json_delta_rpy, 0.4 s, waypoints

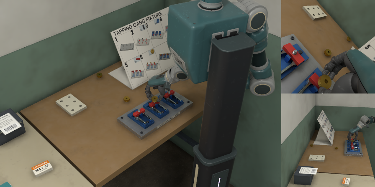R 305 60 86, 6 3 -100, 79 61 7, 22, tips 16 28 124, 24 65 125, 6 65 125, -10 43 56, -22 42 50. Base. Camera -883 628 1159, 72 -30 -62, -39 -92 0

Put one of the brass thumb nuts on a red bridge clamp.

{"arm": {"position": {"x": 1.7, "y": -0.6, "z": -0.7}, "rotation": {"roll": -0.2, "pitch": 0.1, "yaw": -55.9}, "grip": 0.07, "thumb": {"thumb_x": 1.1, "thumb_y": 15.9, "thumb_z": -5.0}, "index": {"index_x": -1.9, "index_y": -10.4, "index_z": -3.0}, "middle": {"middle_x": 0.2, "middle_y": -5.0, "middle_z": -2.0}, "ring": {"ring_x": -0.1, "ring_y": -0.6, "ring_z": 0.2}, "little": {"little_x": 0.5, "little_y": -0.3, "little_z": 0.6}}, "base": {"forward": -0.1, "left": 0.1, "turn_left": 0.0}}
